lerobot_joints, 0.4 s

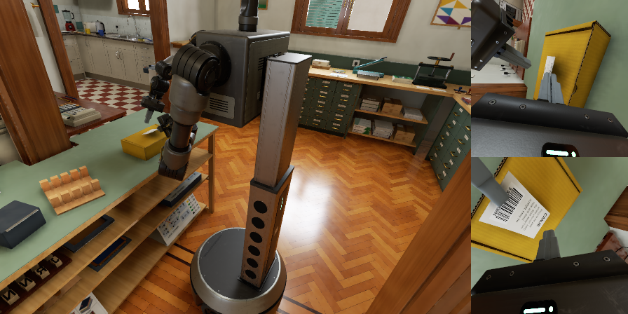R joints 91 8 -124 76 -33 2 17, 633 -24 940, 24 35 -91, 52 74 42, 0. L joints 15 4 -63 101 49 -50 -82, 534 -16 925, 84 -23 -49, -50 -2 -86, 0. Torso joints 849. Base. Camera -362 818 1479, 40 -76 -52, -87 -49 5
{"right_j1.pos": 90.6, "right_j2.pos": 8.3, "right_j3.pos": -124.2, "right_j4.pos": 75.8, "right_j5.pos": -32.5, "right_j6.pos": 1.6, "right_j7.pos": 17.3, "right_grip.pos": 0, "left_j1.pos": 15.5, "left_j2.pos": 3.9, "left_j3.pos": -63.1, "left_j4.pos": 100.6, "left_j5.pos": 49.0, "left_j6.pos": -50.1, "left_j7.pos": -81.8, "left_grip.pos": 0, "t1.pos": 848.9, "forward.pos": 0.0, "left.pos": 0.0, "turn_left.pos": 0.0}

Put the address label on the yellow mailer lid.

{"right_j1.pos": 86.2, "right_j2.pos": 4.9, "right_j3.pos": -126.2, "right_j4.pos": 70.5, "right_j5.pos": -29.7, "right_j6.pos": 1.2, "right_j7.pos": 16.5, "right_grip.pos": 0, "left_j1.pos": 15.2, "left_j2.pos": 4.5, "left_j3.pos": -62.1, "left_j4.pos": 96.3, "left_j5.pos": 43.5, "left_j6.pos": -46.8, "left_j7.pos": -75.9, "left_grip.pos": 0, "t1.pos": 849.2, "forward.pos": 0.0, "left.pos": 0.0, "turn_left.pos": 0.0}
